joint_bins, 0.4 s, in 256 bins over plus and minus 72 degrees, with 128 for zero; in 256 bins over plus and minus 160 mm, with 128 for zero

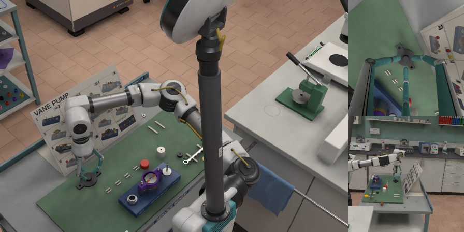R joints 115 11 -95 76 -76 91 -57, 576 89 59, 0 0 -100, 51 -86 0, 35, tips 0 -24 200, 21 12 200, -21 12 199. Torso joints 209. Camera -281 596 1375, 45 -53 -72, -73 -68 5

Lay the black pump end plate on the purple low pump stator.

125 128 126 130 125 125 129 51 128 128 128 128 128 128 128 128 128 128
